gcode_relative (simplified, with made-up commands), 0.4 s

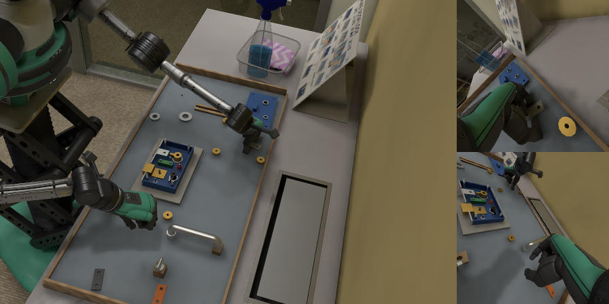R 452 -266 862, 0 1 -100, 82 58 1, 10, tips 15 29 125, 15 64 126, 6 43 74, -10 41 66, -22 40 59. L 631 184 757, 0 0 -100, -19 -98 0, 19, tips 17 -23 107, 17 -71 107, 6 -43 74, -10 -40 66, -22 -39 60. Base. Camera 766 -883 1838, -13 68 -72, 96 27 8

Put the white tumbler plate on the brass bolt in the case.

T1 G91 G1 X0.0 Y0.0 Z0.0 A0.0 B0.0 C0.0 S10.2
T2 G91 G1 X0.0 Y0.0 Z0.0 A0.0 B0.0 C0.0 S11.9
T2 M100 (thumb) -0.3 -5.0 -0.3
T2 M100 (index) 1.0 5.3 0.4
